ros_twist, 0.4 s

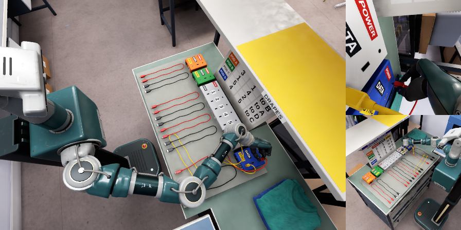R 730 -333 900, 0 -77 -63, 100 -1 1, 1, tips 15 36 124, 16 58 127, 7 45 64, -10 43 57, -22 41 52. Base. Camera 334 -294 1723, 9 37 -92, 93 -36 -5

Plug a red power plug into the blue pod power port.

twist: {linear: {x: -0.009, y: -0.001, z: -0.022}, angular: {x: 0.00, y: 0.00, z: 0.00}}
gripper: {position: 0.000}
thumb: {thumb_x: 0.000, thumb_y: 0.019, thumb_z: -0.013}
index: {index_x: 0.005, index_y: -0.020, index_z: -0.015}
middle: {middle_x: 0.000, middle_y: 0.000, middle_z: -0.003}
ring: {ring_x: 0.000, ring_y: 0.000, ring_z: -0.002}
little: {little_x: 0.000, little_y: 0.000, little_z: 0.000}
cmd_vel: {linear: {x: 0.000, y: 0.000}, angular: {z: 0.000}}
